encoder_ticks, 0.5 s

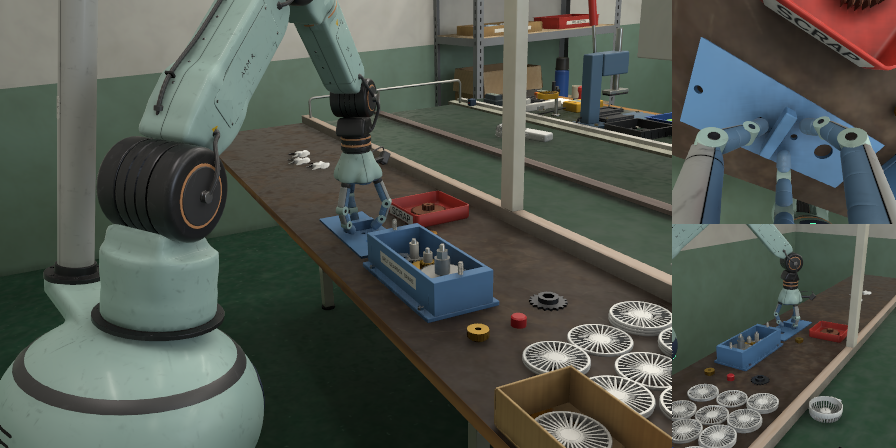R joints -28 32 96 -8 42 138, 440 245 23, 0 0 -100, -26 -97 0, 42, tips 0 -29 147, 25 14 147, -25 14 147. Torso joints 155. Camera -306 -776 466, 53 78 -33, 82 -58 -7
1731,2407,3144,1961,2530,3620,42,0,-29,147,25,14,147,-25,14,147,155

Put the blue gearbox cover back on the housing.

1731,2407,3145,1960,2528,3621,29,0,-21,147,19,11,147,-18,10,147,155
